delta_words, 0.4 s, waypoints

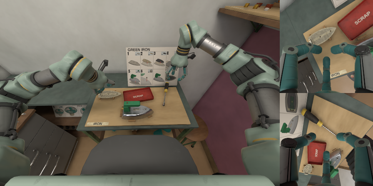R 213 367 467, -1 100 0, -14 0 -99, 56, tips 0 -36 147, 31 18 147, -31 18 147. L -197 368 386, 2 86 51, 100 -3 1, 23, tips 0 20 133, 17 -10 133, -17 -10 132. Base. Camera 559, 0 75 67, 100 0 0

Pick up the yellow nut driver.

R left 7 down 40 away 16 cw 43 close 1t500500500i500500500m500500500 L right 0 open 1t500500500i500500500m500500500 B500500500
